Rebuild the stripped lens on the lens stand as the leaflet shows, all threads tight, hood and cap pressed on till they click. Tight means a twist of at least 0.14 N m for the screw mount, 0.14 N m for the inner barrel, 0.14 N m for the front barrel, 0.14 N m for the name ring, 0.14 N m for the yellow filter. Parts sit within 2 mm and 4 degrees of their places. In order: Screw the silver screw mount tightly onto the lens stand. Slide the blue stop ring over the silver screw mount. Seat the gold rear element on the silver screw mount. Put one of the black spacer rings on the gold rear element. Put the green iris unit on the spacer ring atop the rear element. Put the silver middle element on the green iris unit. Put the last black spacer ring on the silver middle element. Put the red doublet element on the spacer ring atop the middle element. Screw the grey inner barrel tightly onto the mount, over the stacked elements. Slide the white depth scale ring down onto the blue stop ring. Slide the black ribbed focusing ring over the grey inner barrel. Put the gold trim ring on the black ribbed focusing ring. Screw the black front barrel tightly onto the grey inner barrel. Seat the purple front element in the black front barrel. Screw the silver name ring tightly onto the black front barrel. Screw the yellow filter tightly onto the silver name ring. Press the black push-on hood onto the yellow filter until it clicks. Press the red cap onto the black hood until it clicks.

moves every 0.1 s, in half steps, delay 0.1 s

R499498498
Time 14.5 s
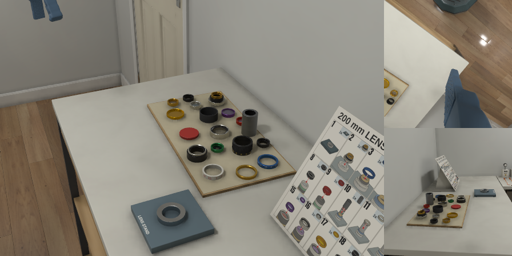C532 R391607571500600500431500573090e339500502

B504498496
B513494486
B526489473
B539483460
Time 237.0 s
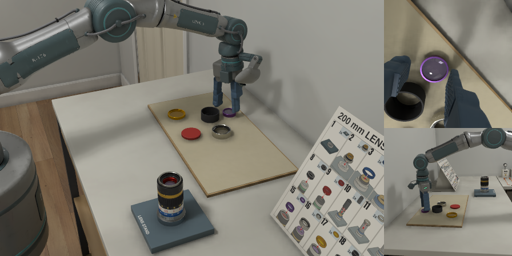C532 R532680566509599492578488439054e448590524

hold
R499496496
R498496494
hold
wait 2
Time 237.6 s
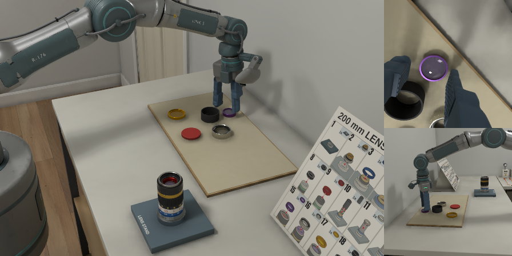C532 R532680566509599492578488439054e448590524

R500500497
R502502499
R504506499502500499500
R503506500
R502508499
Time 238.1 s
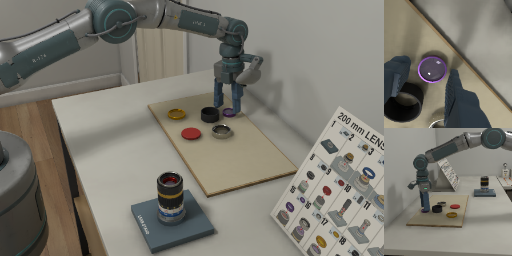C532 R533681566509599492578488439054e448591524

R499508498
R496510498
R496508498
R499508498
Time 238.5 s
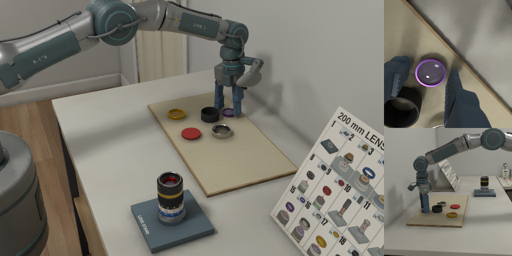C532 R534683566510599492578488439054e449592524

R499504498
hold
hold
R497496497500500500475
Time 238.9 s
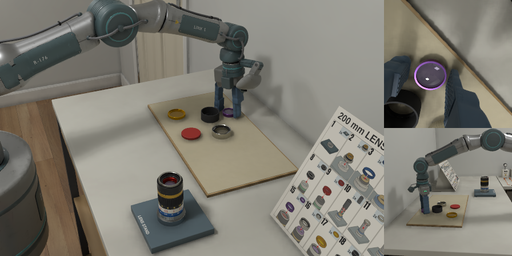C532 R534685566510599492578488439054e449593524

hold
hold
hold
hold
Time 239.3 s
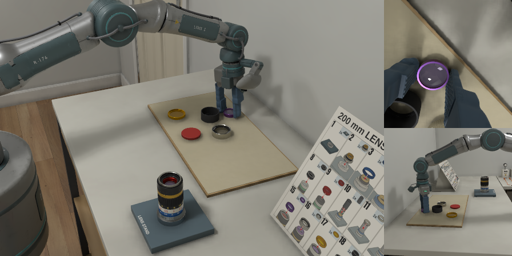C532 R534685566510599492578488439043e449593524

hold
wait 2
R497480500
R497462500
R497436500
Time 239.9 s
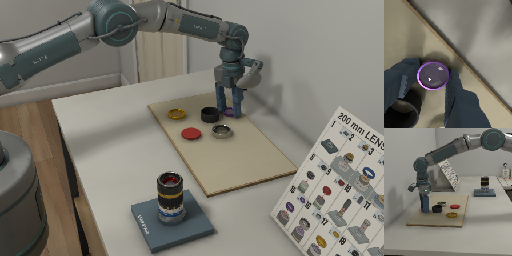C532 R534683566510599492578488439042e449593524

R495424491
R487412466
R475414437
R463424405
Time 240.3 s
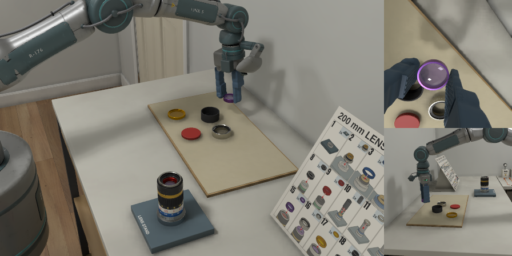C532 R532668563510599492578487439042e446583522

R456440385
R453456374
R453462372
R453468372
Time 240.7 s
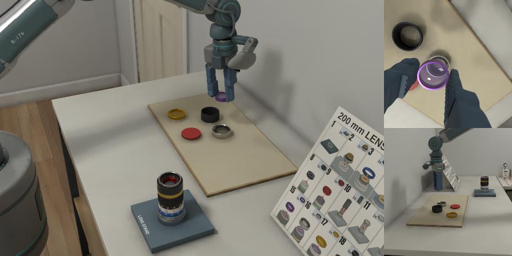C532 R524657540510599493578488439042e438560509

R453470372
R452474373
R452478370
R452480370
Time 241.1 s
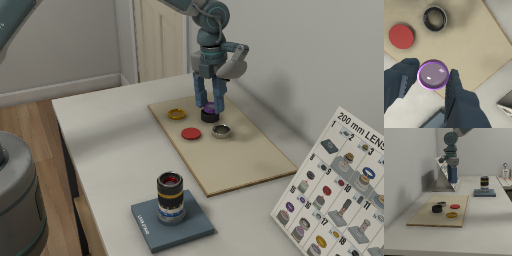C532 R515652514510599493578488439042e429545495

R452482370
R450484371
R452486370
R452488370
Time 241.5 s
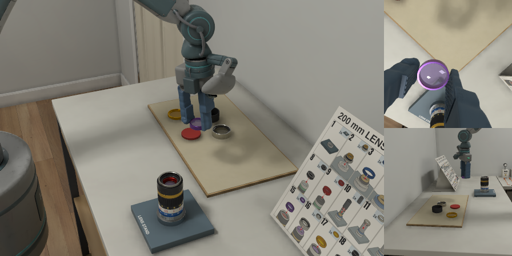C532 R506649488510599493578488439042e420536483

R453492372
R451496376
R455500383
R461502399
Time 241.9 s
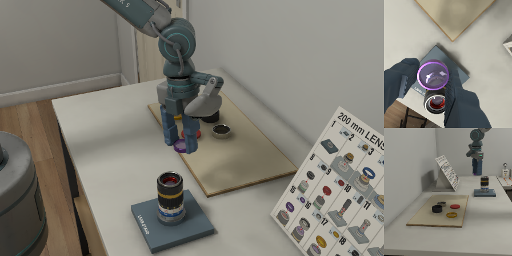C532 R497648462510599493578488439042e413532473

R470508415
R478512440
R485516461
R492512481
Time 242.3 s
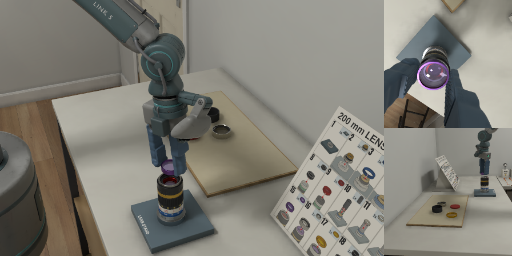C532 R492651447510599493578488439042e410531466

hold
hold
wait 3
R498496504
R497496505
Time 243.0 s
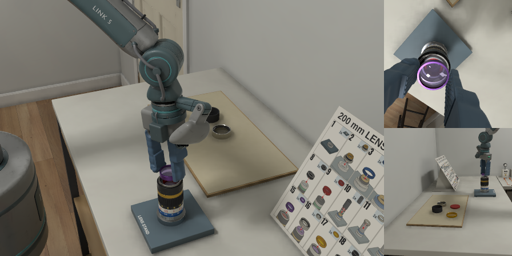C532 R491652445510599492578488439042e410531465

hold
hold
hold
R497500500
R497504500
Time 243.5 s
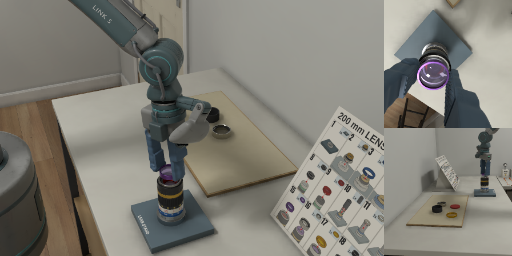C532 R491652445510599492578488439042e410531465

R497508500
R498508501
R498508501
R498508501
